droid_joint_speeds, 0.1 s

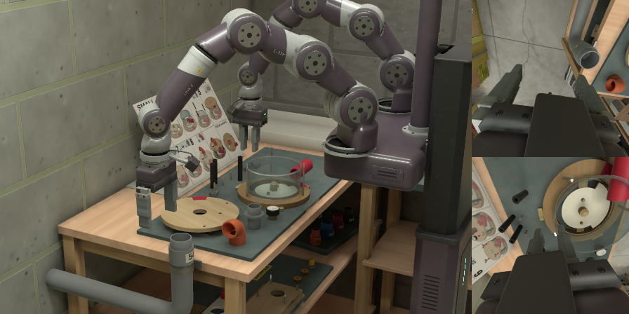R joints -13 37 21 91 -1 30 102, 469 -93 151, 1 -1 -100, -100 -5 -1, 26. L joints 43 44 9 87 0 40 -43, 397 504 179, 0 0 -100, 0 -100 0, 94. Torso joints 803. Base. Camera -494 1801 876, 44 -83 -34, -88 -47 0

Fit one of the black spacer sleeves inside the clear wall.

[0.26, 0.42, -0.18, -0.52, -0.33, 0.33, -0.53, 0.62, 0.00, 0.00, 0.00, 0.00, 0.00, 0.00, 0.00, 0.00, 0.000, 0.000, 0.000, 0.00]
